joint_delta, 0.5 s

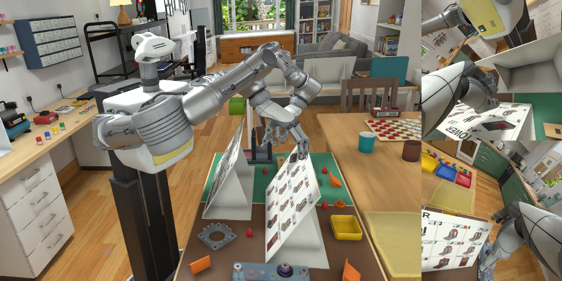R joints 100 43 -64 103 -108 94 -100, 563 7 368, 0 0 -100, 100 0 0, 104, tips 9 -10 133, 25 112 135, 7 113 135, -11 113 131. L joints 87 88 -79 124 143 -71 -77, 434 264 261, -3 -4 -100, 54 84 -5, 16, tips 16 -34 135, 26 -66 136, 7 -66 135, -11 -44 71. Torso joints 702. Base. Camera 886 -756 769, -56 73 -40, 81 58 -8

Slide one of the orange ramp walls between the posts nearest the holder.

R501499500500500501501500 L500501500501500500499499t500500500m500500500r500500500 B500500342
